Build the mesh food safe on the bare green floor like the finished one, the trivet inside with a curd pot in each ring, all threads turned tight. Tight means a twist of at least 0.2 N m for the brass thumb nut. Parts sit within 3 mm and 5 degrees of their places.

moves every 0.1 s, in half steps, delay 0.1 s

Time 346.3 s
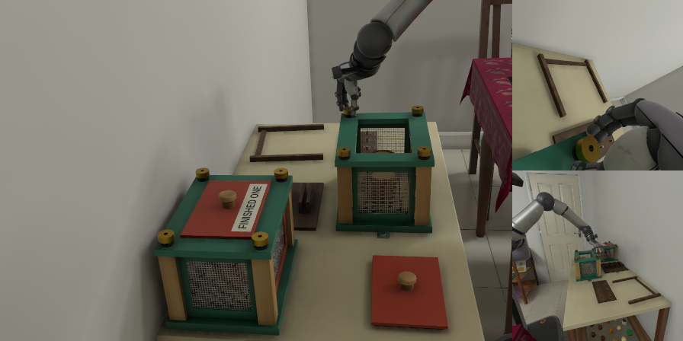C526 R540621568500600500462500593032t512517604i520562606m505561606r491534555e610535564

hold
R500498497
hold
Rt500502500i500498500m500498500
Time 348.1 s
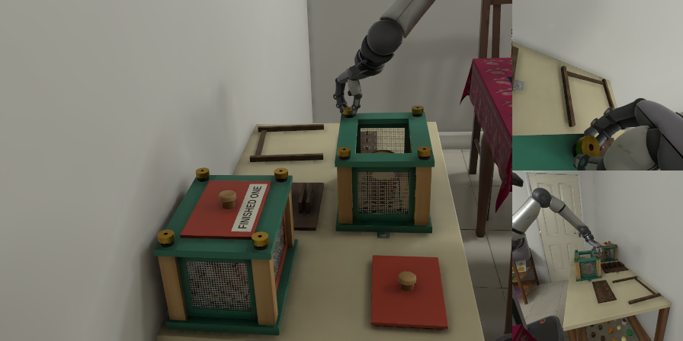C526 R541621567500600500445500584018t513524604i520554605m505554605r491534552e613533566

R502498499500538500500r500500498e485516487
R502498499500544500500
R502498499500548500500t504524491m500488495r500501498
R502498499500550500500t506527489i497487495m500486494r500501498
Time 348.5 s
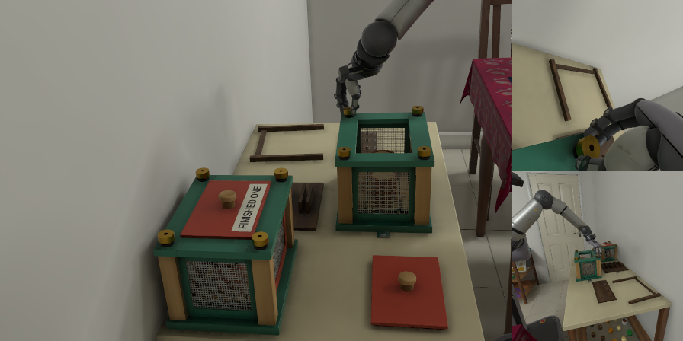C526 R540621567500600500465500594017t510524604i521553605m505555605r491534550e610536563

R503498500500546500500t508530487i497486495m500484493
R504498499500542500500t510531486i497485494m499483492r500501498
R504498499500530500500i497486495
R504498499500522500500t513531486
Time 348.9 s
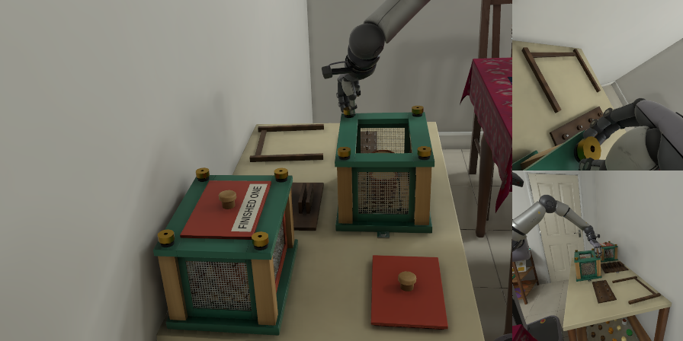C526 R540621567500600500491500600016t506524603i520552605m505555605r491536547e607540560

R504498499500514500500
R506498498500512500500t514531486
R506498498500510500500
R503498498500500500500t515531485i497486494
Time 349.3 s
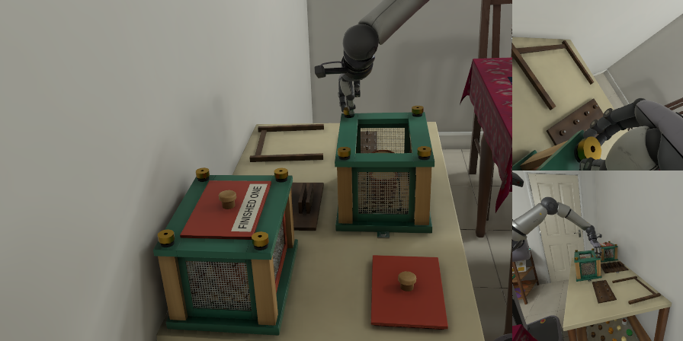C526 R540621567500600500500500600016t506525603i520552605m505555605r491536547e606541559

hold
hold
Rt516531485i498485494
hold
